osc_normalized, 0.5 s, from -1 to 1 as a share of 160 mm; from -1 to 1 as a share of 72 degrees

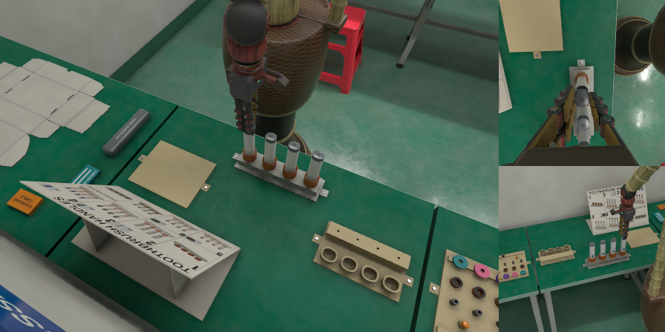R 445 150 194, -1 0 -100, -100 -6 1, 24. Base. Camera 895 424 787, -47 -29 -84, -50 86 -2

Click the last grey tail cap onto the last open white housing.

[-0.001, -0.012, -0.054, 0.003, 0.002, -0.004, 0.80, 0.000, 0.000, 0.000]
